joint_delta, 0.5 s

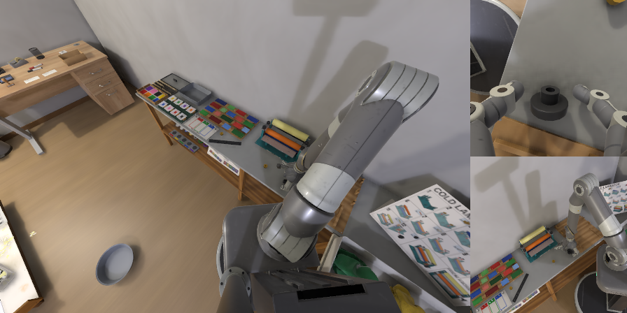R joints 44 42 8 134 21 9 -40, 366 -174 32, 6 14 -99, 92 -40 0, 65, tips 0 -45 176, 30 122 159, 0 43 177, -30 124 157. Torso joints 848. Base. Camera 9 151 898, 54 -5 -84, -8 -100 0

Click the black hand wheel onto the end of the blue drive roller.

R652536570467485570384501t500500500i500504496m500500500r500499500 B500500500
